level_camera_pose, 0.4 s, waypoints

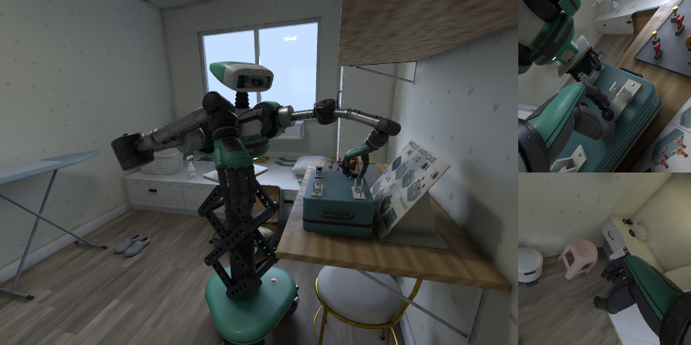R -43 219 509, 1 100 0, 34 0 -94, 42, tips 15 18 125, 21 75 125, 4 76 125, -12 76 122, -28 78 109. L 371 324 949, -1 100 0, 79 1 -61, 32, tips 15 -23 124, 24 -70 125, 6 -70 125, -10 -40 66, -21 -39 59. Base. Camera 1336, -1 30 95, 100 4 0
R489555377501600500534500406042t500500500i500500500m500500500r500500500l500500500 L593581487499600500579501439032t500500500i500500500m500500500r500500500l500500500 B500500500

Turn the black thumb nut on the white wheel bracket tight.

R489555378501600500535500406042t500500499m500500501 L593581488499600500600501509032l500500499
